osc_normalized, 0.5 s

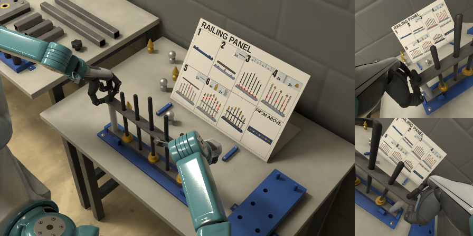R 539 -243 158, -2 9 -100, 100 -1 -2, 15, tips 17 26 107, 18 66 108, 6 45 63. L 542 138 158, -3 -25 -97, -100 1 3, 15, tips 17 -26 107, 17 -67 108, 6 -45 63. Base. Camera -40 -687 1117, 51 47 -73, 68 -74 0

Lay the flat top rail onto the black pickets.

[0.000, 0.000, -0.041, 0.000, 0.000, 0.000, 1.00, 0.000, 0.000, 0.000, 0.000, 0.000, 0.000, 0.000, 0.000, 0.000, -0.004, 0.003, -0.036, -0.003, -0.005, 0.001, 1.00, 0.000, 0.000, 0.000, 0.000, 0.000, 0.000, 0.000, 0.000, 0.000, 0.000, 0.000, 0.000]
